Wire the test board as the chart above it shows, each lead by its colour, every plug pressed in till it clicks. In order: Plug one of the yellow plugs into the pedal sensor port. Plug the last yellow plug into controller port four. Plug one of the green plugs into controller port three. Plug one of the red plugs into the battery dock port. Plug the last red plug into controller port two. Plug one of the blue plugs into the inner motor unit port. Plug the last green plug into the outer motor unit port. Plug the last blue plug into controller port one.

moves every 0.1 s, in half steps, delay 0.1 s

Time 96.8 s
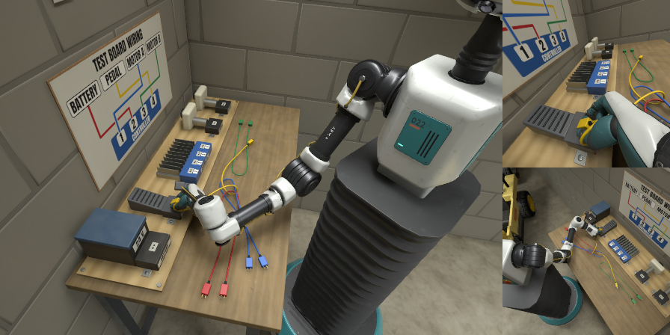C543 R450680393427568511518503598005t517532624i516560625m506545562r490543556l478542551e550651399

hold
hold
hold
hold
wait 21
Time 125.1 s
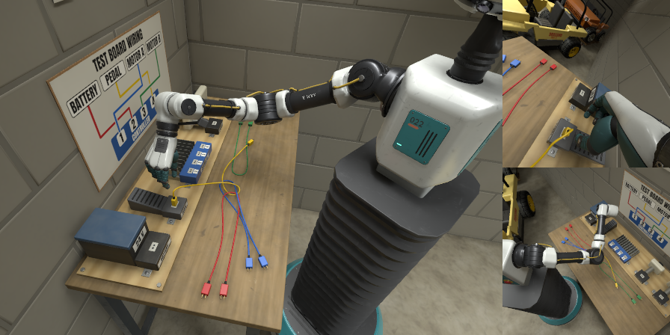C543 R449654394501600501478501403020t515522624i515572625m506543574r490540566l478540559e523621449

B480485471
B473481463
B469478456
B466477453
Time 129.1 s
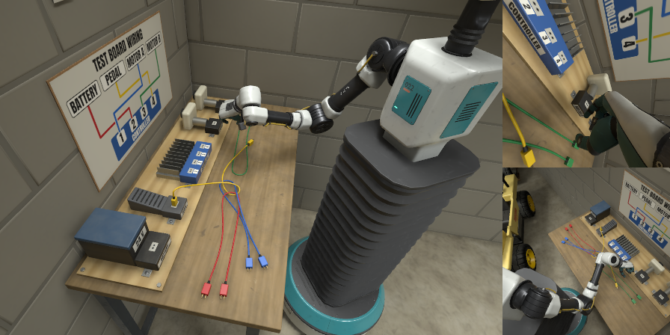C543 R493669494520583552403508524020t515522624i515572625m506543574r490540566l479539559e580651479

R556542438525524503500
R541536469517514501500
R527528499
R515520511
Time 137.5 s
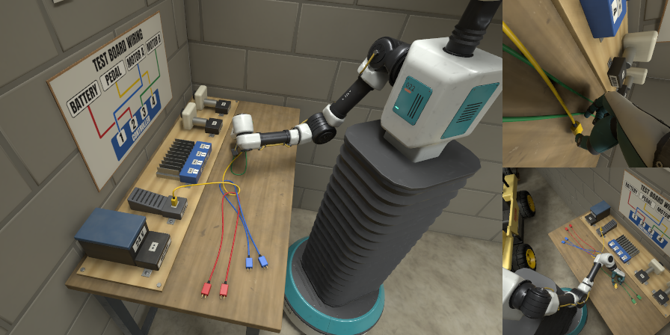C543 R509689491558570543423530556022t515523625i514577626m506543574r490541566l478540559e579652469

R461408484506498507500i500497500
R465382490507498512500i500492499
R474374494509498513500i500491499
R484400486511500514500
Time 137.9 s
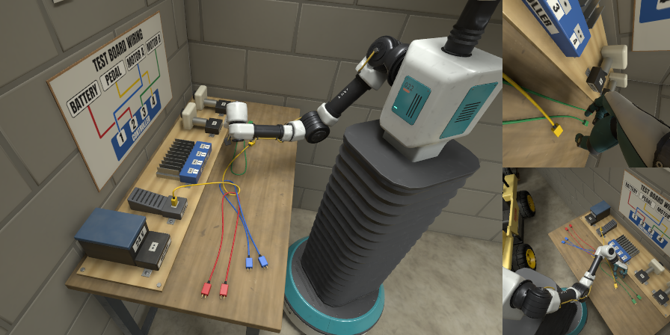C543 R501668489552572546420522557021t515523625i515574626m506543574r490541566l478540559e570648465

R490444473509498513500
R499508464507500508500
R508566464502500501500
R520592476499502497500
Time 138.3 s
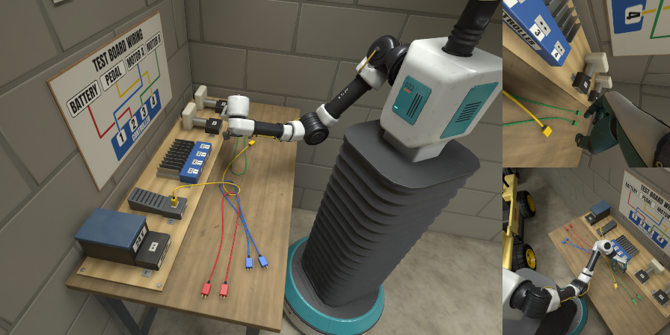C543 R499667483548572550419515557020t515523625i515572626m506543574r490541566l478540559e571649459

R528580493
R528554507
R521530512
R513514510
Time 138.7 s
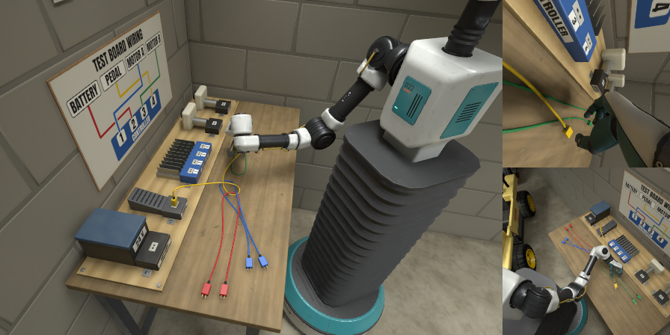C543 R504679483549572549420516558020t515523625i515572626m506543574r490541566l478540559e576651459

hold
R504500500
hold
hold
hold
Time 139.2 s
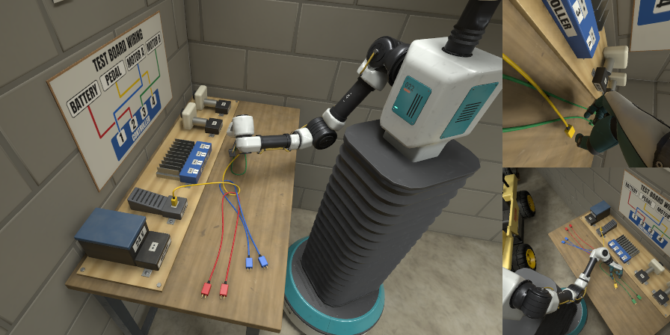C543 R505681484549572549420516558020t515523625i515572626m506543574r490541566l478540559e578652461

hold
R508502502503502504500t500501500i500497500
R515508505504502506500t501506499i501493499m500500499r500500499
R521514508507502508500t500501500i500498500m500501500r500499500
R522516510508500511500t500501500
R527526517511502514500m500500501
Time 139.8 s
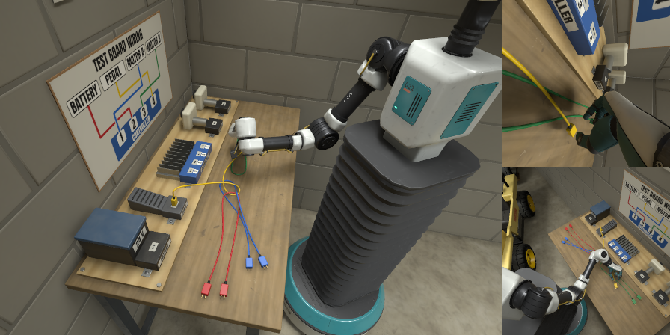C543 R507682485547573550420512559014t516526624i515567625m506543574r490540566l478540559e581654462

R531534523511502514500
R526530521508502511500r500501500
R516520517
R509512509
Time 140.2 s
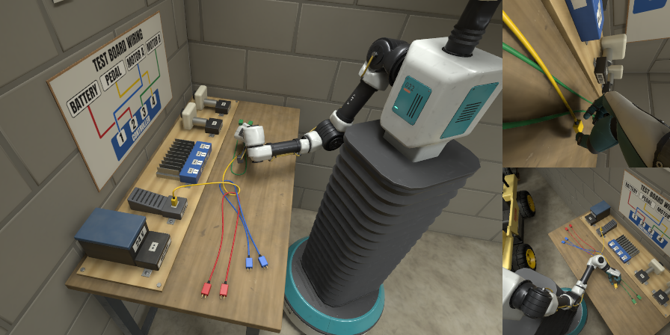C543 R512689490541573554420500560016t515525624i515569626m506543575r490540566l478540559e590657465

R505508504
hold
R503500499
hold
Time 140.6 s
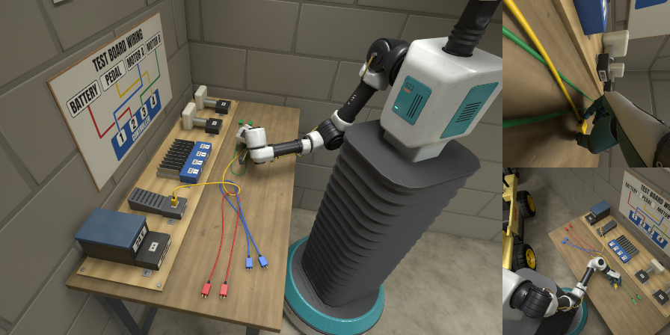C543 R513691491541573554420500560016t515525624i515569626m506543575r490541566l478540559e590657466

hold
hold
Rt500505500i500494500
hold
Rt499505500i500494500
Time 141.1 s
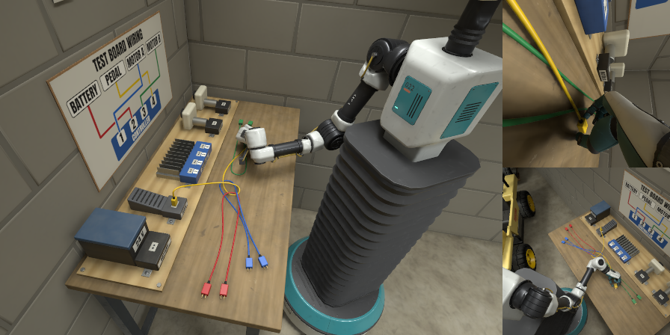C543 R513691491541573554420500560015t515526624i515569626m506543575r490541566l478540559e591657466

Rt500504500i501493500
Rt500504500i501494500
Rt500501499i500497499
Rt501507498i501492497m500500498r500500499l501500499
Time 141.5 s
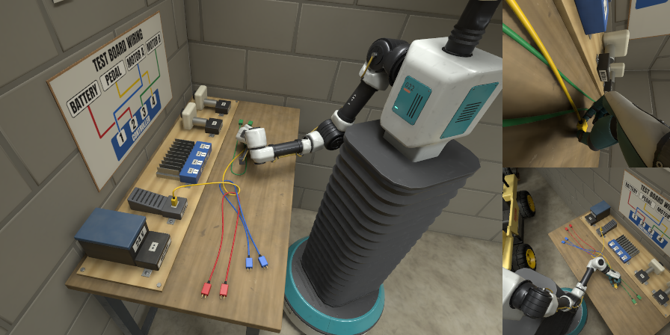C543 R513691491541573554420500560008t515530625i516562626m506543575r490541566l478540559e590657466

Rt501513496i502487495m500500497r500500497l501500497
Rt502517495i503485495
Rm500500497r500500497
Ri502485495m500500497r500500497l500500498
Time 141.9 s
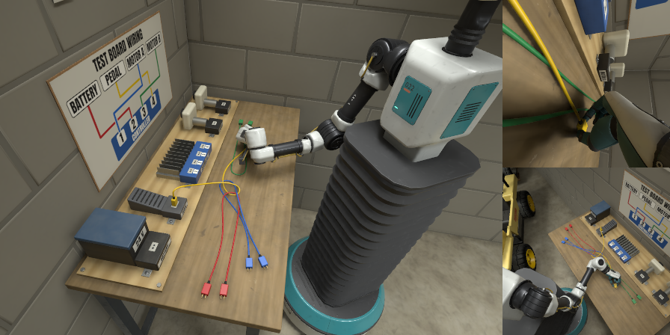C543 R513691491541573554420500560006t515531624i516561625m506543572r490540563l479540557e590657466

Rm500500497l500500498
Rm500500497r500500497l500501498
hold
Rm500500497r500501497l500501498
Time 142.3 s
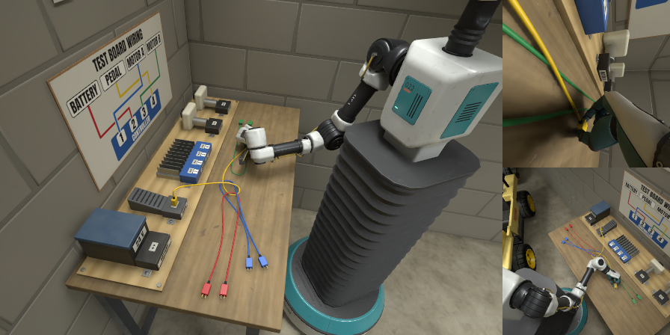C543 R513691491541573554420500560006t515531624i515561625m507544568r490540560l479540554e590657466

R501492498
R501474494501500503500m500500497r500501497l500501498
R500450487498504508500
R496432471497510521500m500500497r499501498l500501498
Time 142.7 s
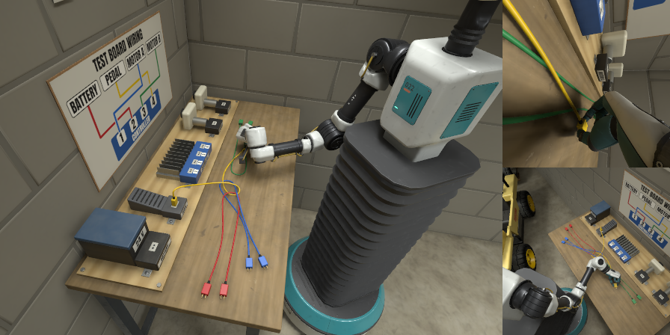C543 R513687490540574554421499561006t515531624i515561625m507544565r490541557l478542552e590657465

R492422461494516532500
R490426464492520540500
R488434479489522541500m500501499r500501500
R481444498486522540500
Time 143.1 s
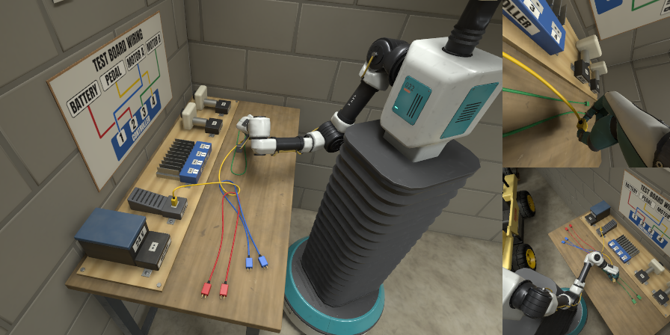C543 R511675484529584547429486569006t515531624i515561625m507544563r490542556l478542551e590657462

R473446514483520541500
R467448533481518540500
R458450547481518540500
R448448564478516538500
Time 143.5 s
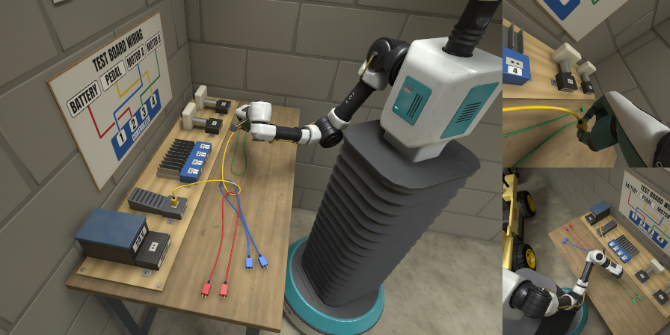C543 R504666487509594533445477580007t515531624i515561625m507545562r490543556l478542551e586655467

R440446576476516537500
R437446581474516536500
R439452573475518535500
R448466555477520535500
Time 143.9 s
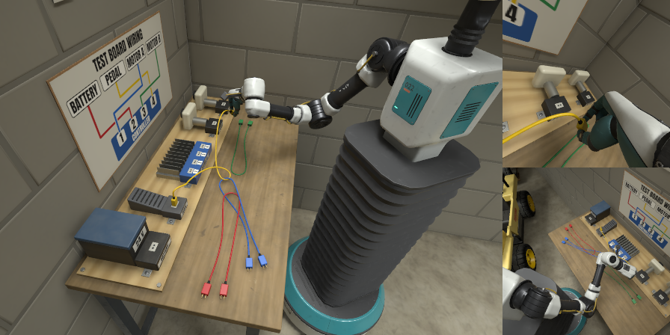C543 R491656502488598516460480590007t515531624i515561625m507545562r490543556l478542551e579648487

R458480533477524535500
R469498510479526534500
R476510486484528534500
R484520464486530535500
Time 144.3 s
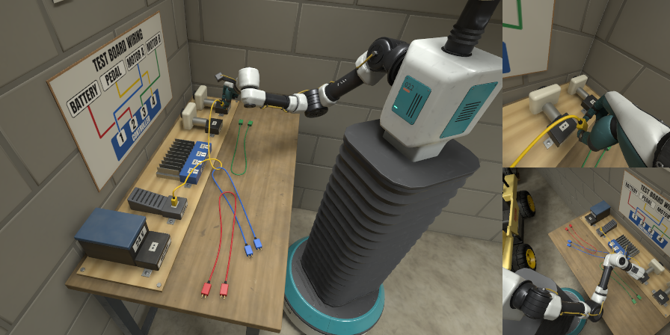C543 R482654507467594505480488597007t515531624i515561625m507545562r490543556l478542551e576642497

R489528444487530536500
R496528420489528537500
R501528399491528538500
R508518384494524537500
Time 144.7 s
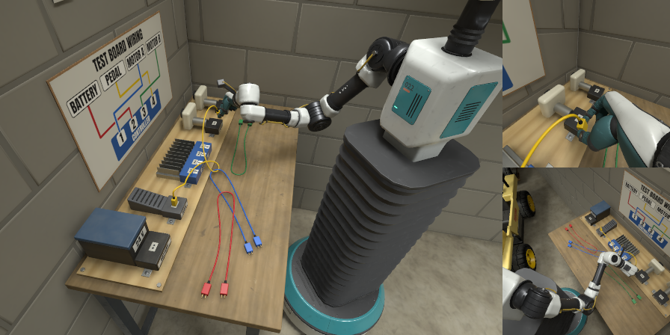C543 R479659495446584506502494600007t515531624i515561625m507545562r490543556l478542551e577648484

R513512378495522533500
R513502389498516528500
R505498410499512521500
R493504446499506515500
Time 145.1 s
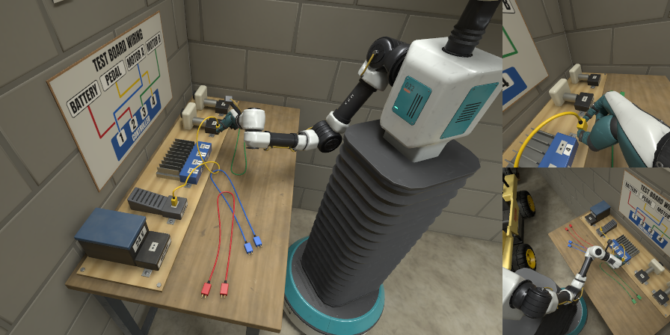C543 R480661473431571512517499599007t515531624i515561625m507545562r490543556l478542551e582654459

R482512474
R479512492
R484508497
R492504498
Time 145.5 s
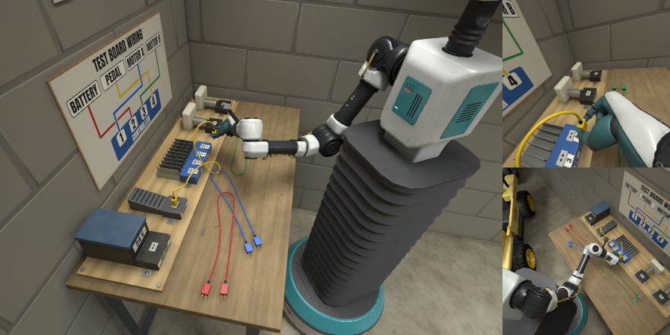C543 R476663468427568514519500598007t515531624i515561625m507545562r490543556l478542551e581653451

R496500498
hold
hold
hold
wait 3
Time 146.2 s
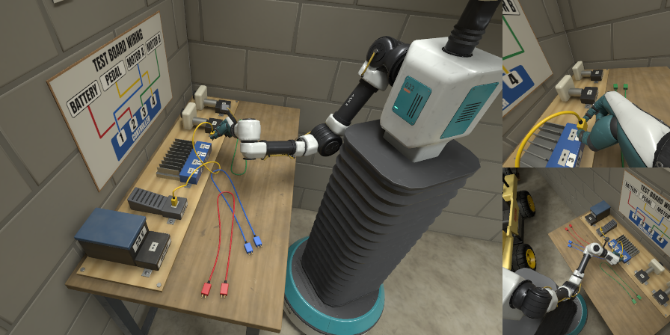C543 R475664468428568513518500598007t515531624i515561625m507545562r490543556l478542551e580653451

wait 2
R492500503
R480504504499502502500
R471506506
R469510505
R463522507497502501500
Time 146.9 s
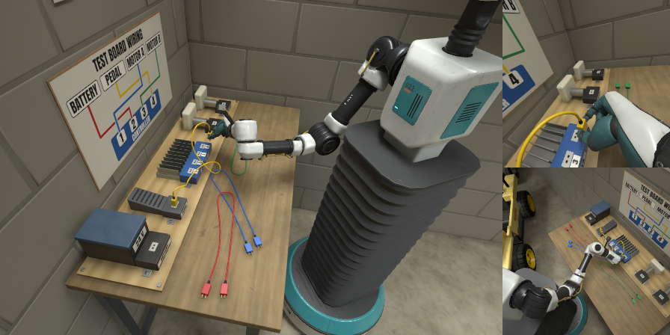C543 R471665469427567514519501598007t515531624i515561625m507545562r490543556l478542551e576651452

R461534508t503516495
R472532507497502501500
R490524502
R501512498
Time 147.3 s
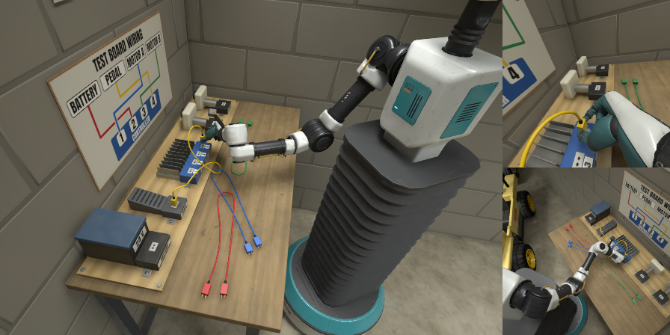C543 R464671470427567514521502598007t515531624i515561625m507545562r490543556l478542551e572649452

R504506497
R503504499
R503504499
R502500501
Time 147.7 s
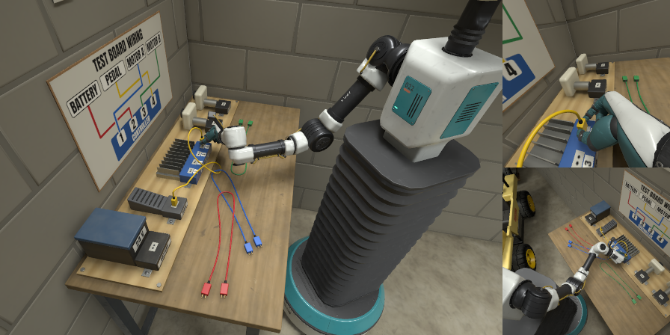C543 R464674470427567513521503598007t516531624i515561625m507545562r490543556l478542551e571649452

R503498504
R500500500
R497500496
R499500493
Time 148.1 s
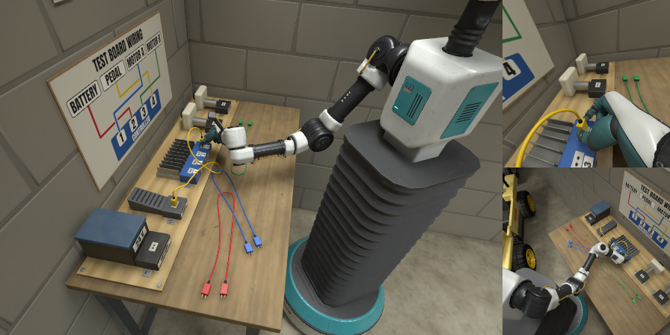C543 R464674471427567513521503598007t516531624i515561625m507545562r490543556l478542551e571649453

R503502493
R507502494
R509502500
R504506500
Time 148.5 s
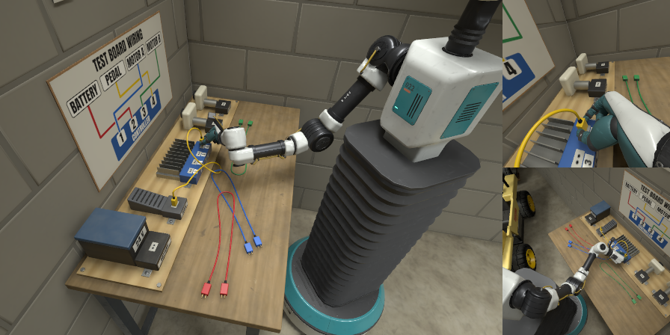C543 R464674470427567514521503598006t516531624i515561626m507545562r490543556l478542551e572649452

R499508502
R498508499t499515495
R499510497
hold
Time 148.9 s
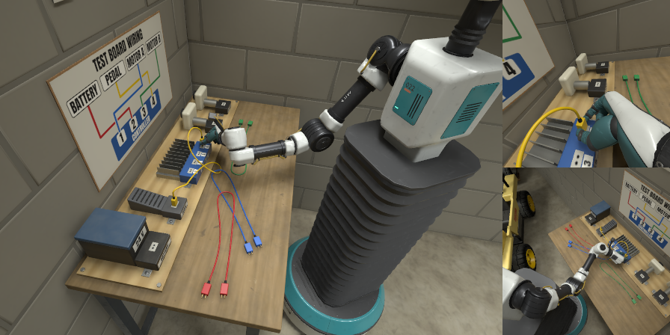C543 R464675470427567514520503598006t517532624i515561626m507545562r490543556l478542551e572649452

hold
hold
R501502498
R503494499
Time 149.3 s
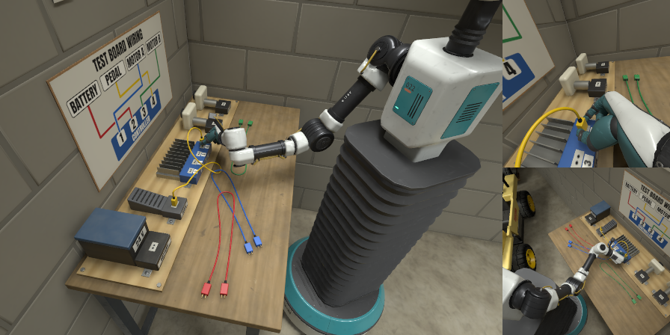C543 R464675470427567514520503598006t517532624i515561626m507545562r490543556l478542551e571649452

R503490499
R503486499
R501484498
R503484499
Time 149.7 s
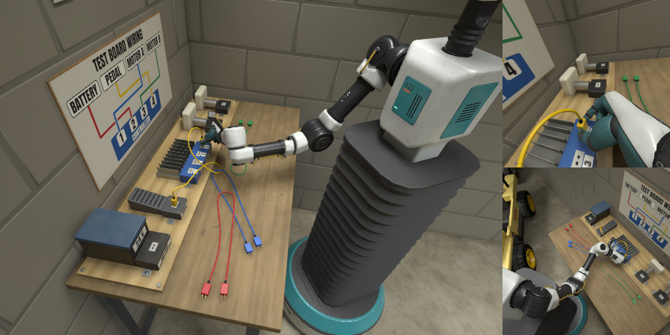C543 R464674470427567513520503598006t515532624i515561626m507545562r490543556l478542551e572649452

hold
R503492499
hold
hold
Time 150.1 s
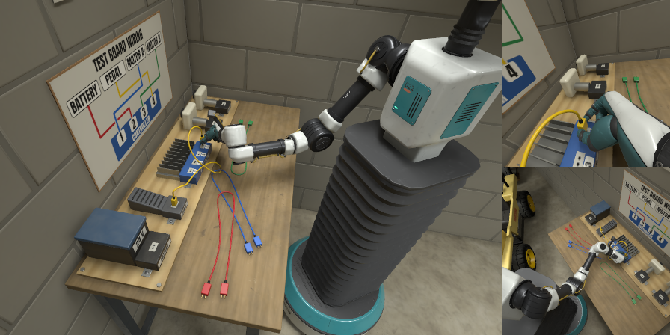C543 R464672470427567513521503598006t515532624i515561626m507545562r490543556l478542551e571649452

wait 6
R504498497502500501500
R504500497
R504502495504500500500
R504502497504500500500
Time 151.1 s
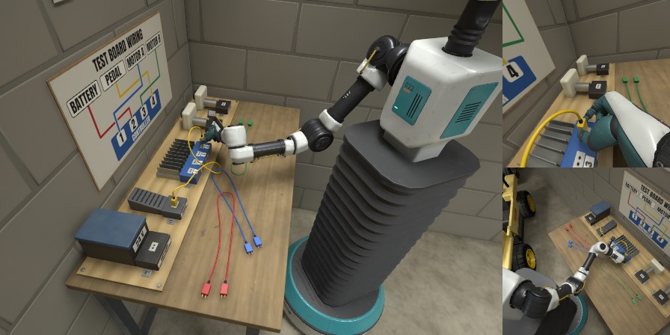C543 R464673470427567514521502598006t515532624i515561626m507545562r490543556l478542551e571649452

R504502497504500502500
R503500499
R503500499502500501500
R503500499
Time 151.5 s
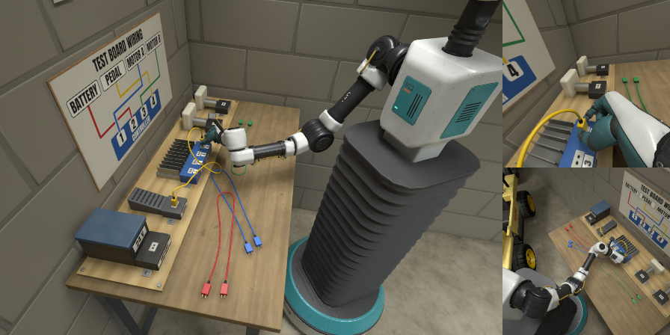C543 R464674470427566516521500598006t515532624i515561626m507545562r490543556l478542551e572649452

R503500499
R503502499
R502500501
R503500504
